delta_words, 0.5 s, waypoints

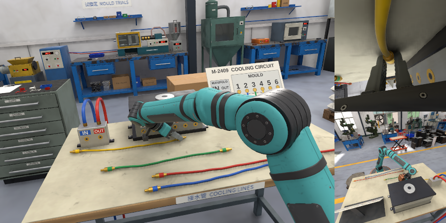R 22 477 910, 69 67 28, -37 0 93, 14. Camera 1344, -2 36 93, 100 7 0

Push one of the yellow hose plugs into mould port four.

R up 31 near 1 ccw 9 close 14
